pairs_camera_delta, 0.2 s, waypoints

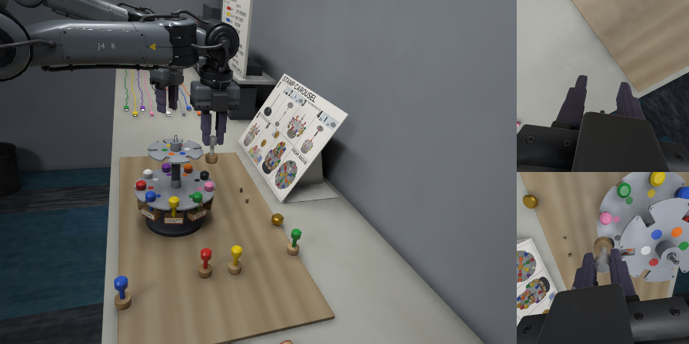R -102 -76 775, -11 87 48, -92 9 -38, 21. L -281 -202 1072, -12 87 48, -47 37 -80, 40. Base. Camera 537, 11 -87 -48

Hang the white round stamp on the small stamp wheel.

R: position x=-18 y=+2 z=-5 grip=-21 | L: position x=+0 y=+0 z=+0 | base forward=+0 left=+0 turn_left=+0.0
